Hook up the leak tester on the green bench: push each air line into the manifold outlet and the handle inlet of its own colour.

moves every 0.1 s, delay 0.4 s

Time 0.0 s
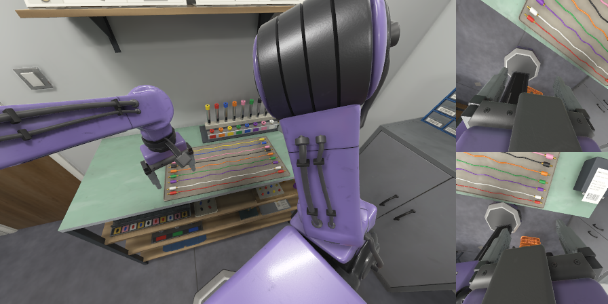C546 R561586365500600500581500558094e523514292 L465597318500600500581500558094e439520241 E464546

hold
B500500498
B500500492
B500500483
B500500473
R502500500 B500500465
L502500500 B500500457
B500500449
R501500499 L501500500 B500500442
B500500435
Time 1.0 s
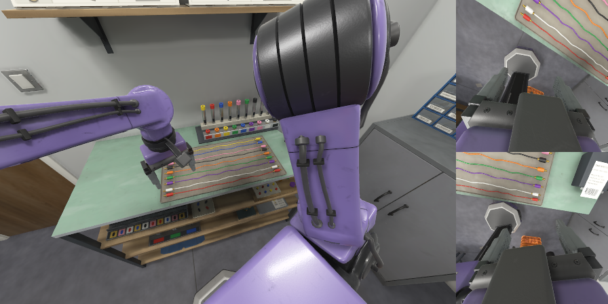C546 R561586365500600500581500558094e524515292 L465597318500600500581500558094e440520242 E464546

B500500430
L501500500 B500500424
R501500500 B500500420
B500500417
B500500414
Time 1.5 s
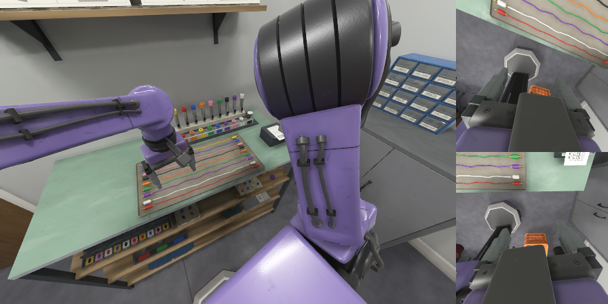C546 R561586365500600500581500558094e523514292 L466597318500600500581500558094e439520241 E464546

B500500412
B500500411
B500500411
B500500412
R500499499 B500500414
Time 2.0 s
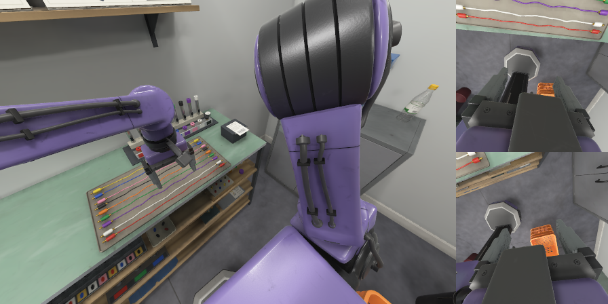C546 R561586365500600500581500558094e523514292 L466597318500600500581500558094e439520241 E464546

B500500417
B500500420
B500500425
B500500430
B500500436
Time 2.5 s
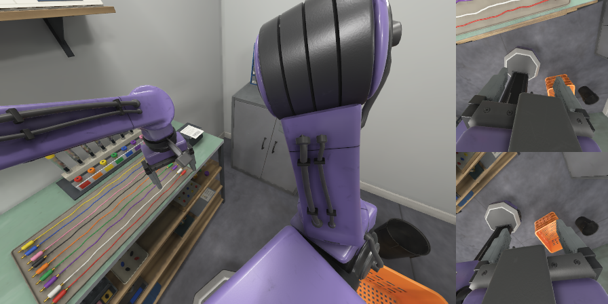C546 R561586365500600500581500558094e523514292 L466597318500600500581500558094e439520241 E464546

R499500500 B500500442
B500500450
B500500458
B500500466
R498499500 B500500474
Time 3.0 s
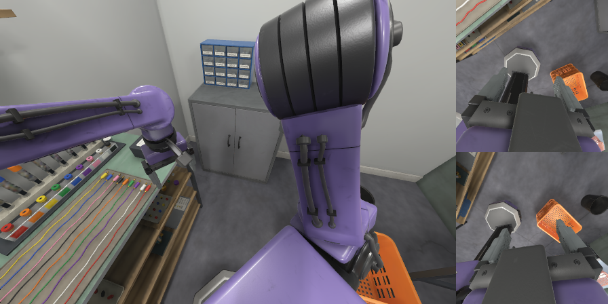C546 R561586364500600500581500558094e523514292 L466597318500600500581500558094e439520241 E464546

L498499499 B500500483
R498500500 B500500492
R498500500
hold
hold
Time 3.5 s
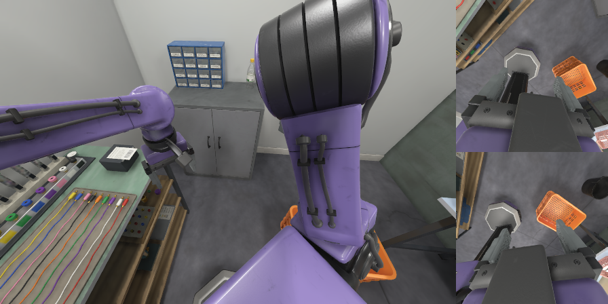C546 R561586365500600500581500558094e523514292 L466597318500600500581500558094e439520241 E464546

hold
hold
B502500500
B509500499
B521500498
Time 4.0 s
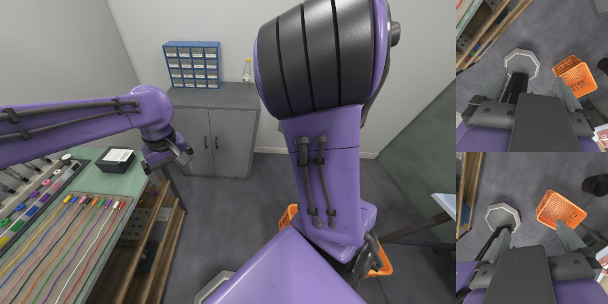C546 R561586365500600500581500558094e523514292 L465597318500600500581500558094e439519241 E464546

B534500497
B546500496
B556500495
B563500494
B567500494
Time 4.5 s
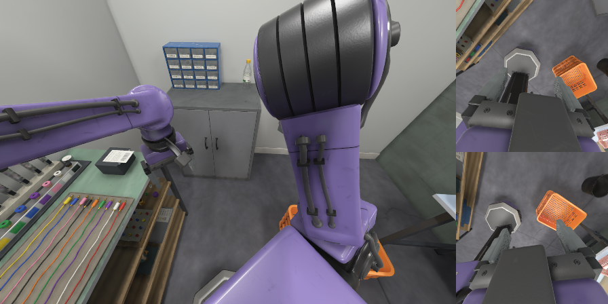C546 R560586365500600500581500558094e522515293 L465596318500600500581500558094e438520242 E464546

B569499494
B568499494
B565500495
B558500497
B550500496
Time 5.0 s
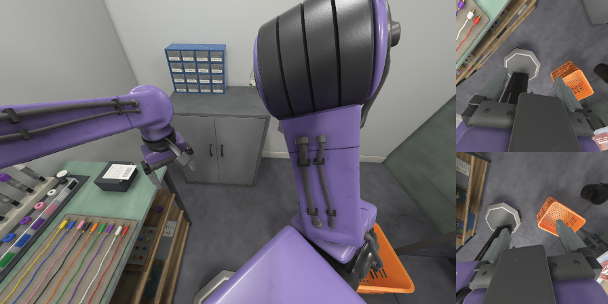C546 R560586365500600500581500558094e523514292 L465597318500600500581500558094e439519241 E464546

B539500496
B527500498
B513500499
B504500502
B499500510
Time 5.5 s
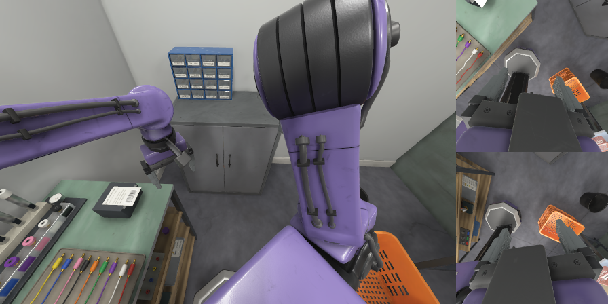C546 R561586365500600500581500558094e523514291 L466597317500600500581500558094e440519240 E464546

B499500521
R498500500 B500500533
L497501501 B500500543
B500500551
R498499500 L498500499 B500500559
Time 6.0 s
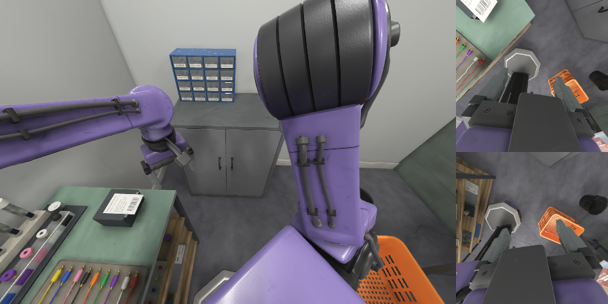C546 R560586365500600500581500558094e522514292 L465597318500600500581500558094e439520241 E464546

B500500566
B500500572
B500500577
L499500500 B500500582
R499500500 B500500585
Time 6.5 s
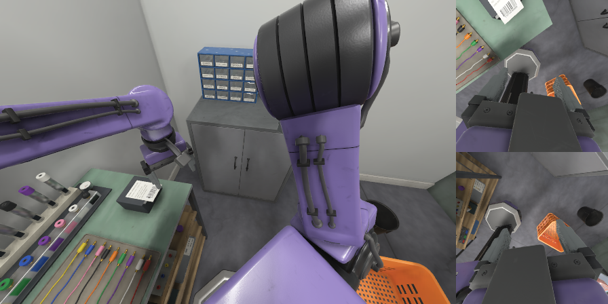C546 R560586365500600500581500558094e523514291 L465597318500600500581500558094e439519241 E464546

B500500586
B500500586
B500500586
B500500584
B500500580
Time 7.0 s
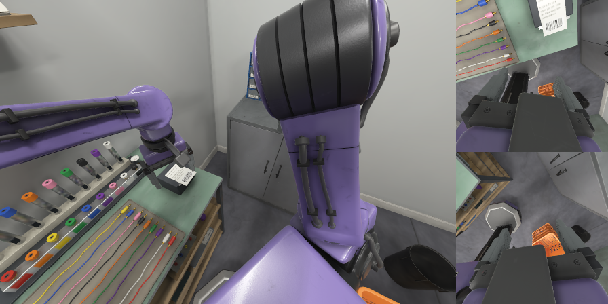C546 R560586365500600500581500558094e523515291 L465597317500600500581500558094e439519241 E464546

B500500575
B500500570
B500500563
B500500555
R501500500 B500500546
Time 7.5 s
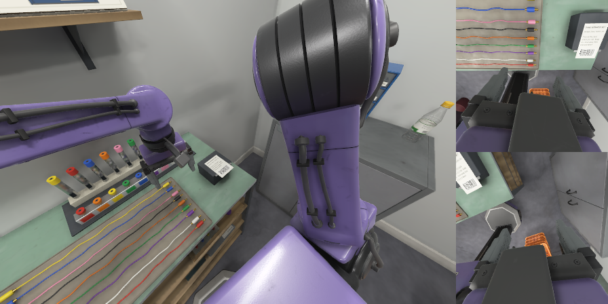C546 R560586365500600500581500558094e523515291 L465597318500600500581500558094e439519241 E464546

R502500500 L501500500 B500500537
B500500527
R502500499 L502500500 B500500516
R502500499
hold
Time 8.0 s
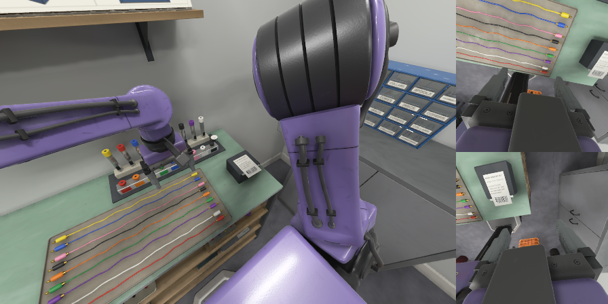C546 R560586365500600500581500558094e523515292 L465597318500600500581500558094e439519241 E464546

hold
hold
hold
hold
E510500
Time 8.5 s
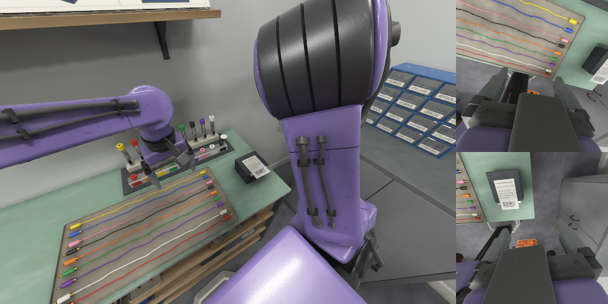C546 R560586365500600500581500558094e523514292 L465597318500600500581500558094e439519241 E464546

E535500
E568500
E598500
E613500
E608500
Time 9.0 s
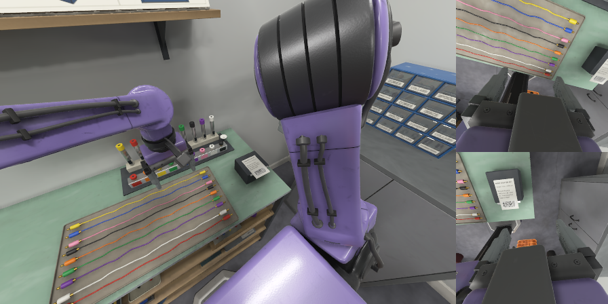C546 R561586364500600500582500558094e523514291 L466597318500600500582500558094e439519241 E465546

E583500
hold
hold
hold
hold
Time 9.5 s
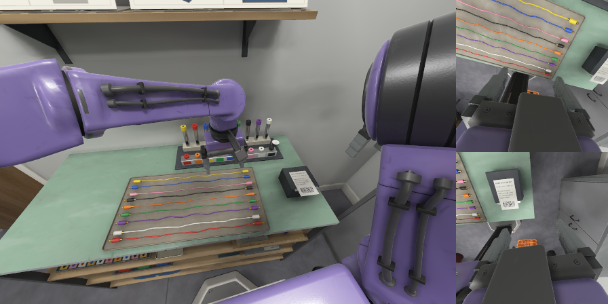C546 R612586327500600500599500517094e547514277 L506597326500600500599500517094e449519268 E490546

hold
hold
hold
L490502498499501501500
L480503496499503501500
L467505494497508504500
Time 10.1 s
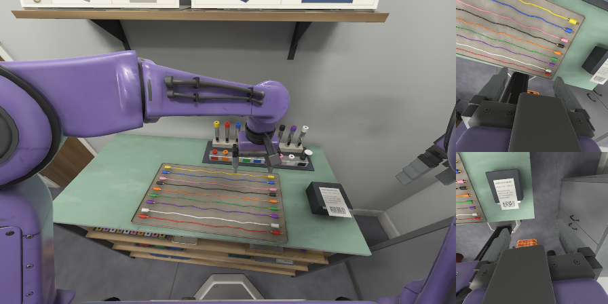C546 R627586307500600500600500500094e554514269 L522597324500600500600500500094e456519277 E500546

L460505493495513506500
L456507493493517508500
L457507493492519509500
L458507493492519509500e479503507
L458506492491520510500e480503506
L457506492491520510500e481503506
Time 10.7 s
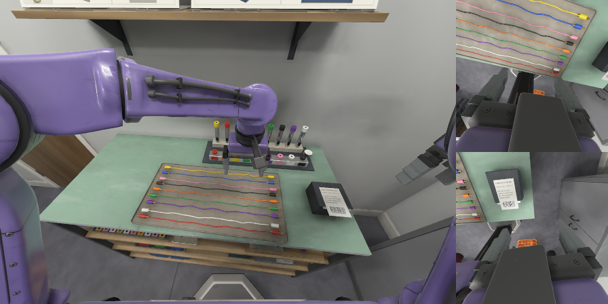C546 R627586307500600500600500500094e554514269 L512598322495600496599504490094e449518277 E500546

L457506492491520510500e483503504
L457506493492520510500e483503502
L458506493492520510500e483503501
L458505493492520510500e483502501
L458505493492520510500
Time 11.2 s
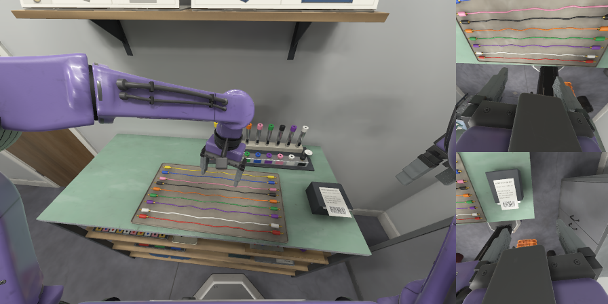C546 R627586307500600500600500500094e554514269 L495601319482598489592513464094e442519278 E500546

L457505494492520510500
L457505494491520510500
L458505494491519510500
L458505494492519510500e480504499
L458505495492520509500
